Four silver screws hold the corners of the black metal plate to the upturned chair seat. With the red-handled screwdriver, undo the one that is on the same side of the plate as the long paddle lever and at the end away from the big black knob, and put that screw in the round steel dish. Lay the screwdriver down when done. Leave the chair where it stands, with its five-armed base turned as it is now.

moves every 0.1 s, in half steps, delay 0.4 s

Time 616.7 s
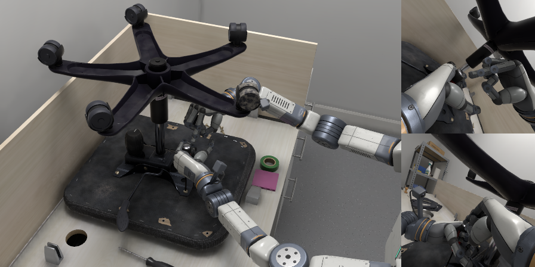C539 R503697483457570443432433470000t521544580i518548625m506544574r490540566l478539560e598702504 L501707497510494599599508491030t515504624i520459565m505460565r490462604l478457597e558711392

Lt500502500i502499496m501498497l497495504
Lt500499500
Lt500498500i498497498m500497499l499499502
hold
L500500500502498500500
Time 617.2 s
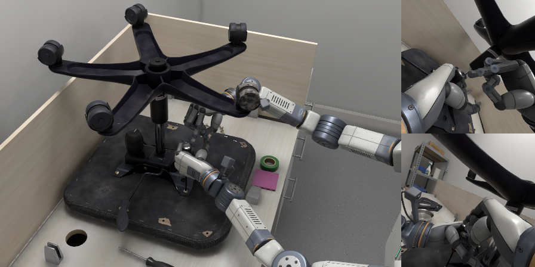C539 R503697483457570443432433470000t521544580i518548625m506544574r490540566l478539560e598702504 L499707497496495600599509504026t515501624i522460564m506461564r490461606l477453601e558712393

L496500499502490500500
L492502498500482500500
L490502500500474500500
L488500499500468500500
L486500499500466500500
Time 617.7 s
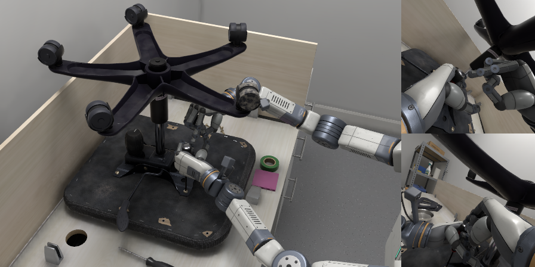C539 R503697483457570443432433470000t521544580i518548625m506544574r490540566l478539560e598702504 L499707497495495600599509506026t515502624i520459564m506461564r490461606l474450604e558712393

L486500499502468500500
L486502497502468500500t500499500i500498500m499499500l501500501
L487502495500468500500t500503500i501497499m498498500l502502501
L489502495500468500500t500502500m498497499l503503500
L489502495502470500500t500499500l502502501
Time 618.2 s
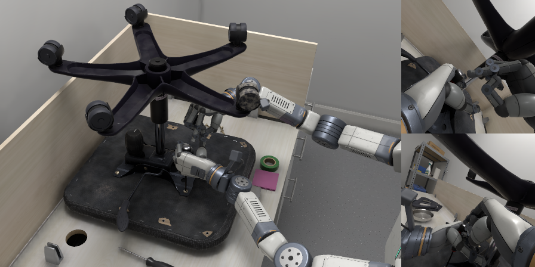C539 R503697483457570443432433470000t521544580i518548625m506544574r490540566l478539560e598702504 L495707497472495596595509528026t515502624i520459564m506461564r490461606l474450604e560711398

L491500496502474500500i500498497l500499502
L493502496500478500500i499498496m500498497l498495503
L495500497500486500500
L499500498
L499500498502500500500
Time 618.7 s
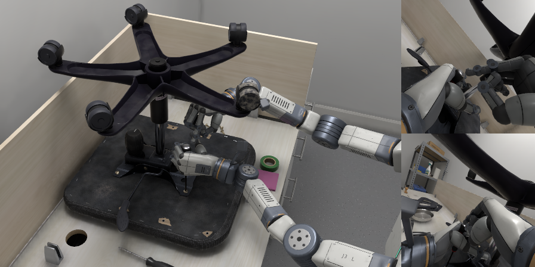C539 R503697483457570443432433470000t521544580i518548625m506544574r490540566l478539560e598702504 L491707495446495584583509554028t515503624i521459565m504460565r490461606l476452605e567709411

hold
hold
R491500496 L500502500
R483500492
R480502491
